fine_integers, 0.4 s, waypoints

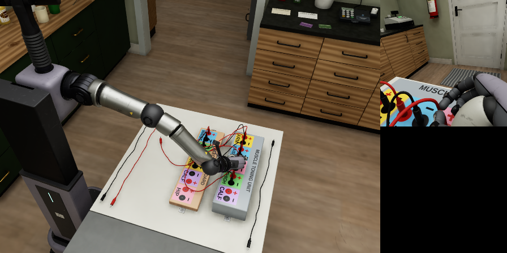R 200 -761 113, 83 11 -55, 14 -99 0, 0, tips 14 30 90, 16 45 91, 6 36 58, -8 34 52. Base. Camera -745 -886 1185, 68 25 -69, 35 -94 1
20001,-76096,11316,-27071,-1886,-14562,0,1417,3014,9003,1564,4533,9114,573,3637,5784,-830,3408,5198,0,0,0

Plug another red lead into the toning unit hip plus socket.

20106,-75982,10221,-27068,-1862,-14508,39,1510,3314,8905,1668,4210,9052,573,3637,5484,-829,3408,4941,10,1,0
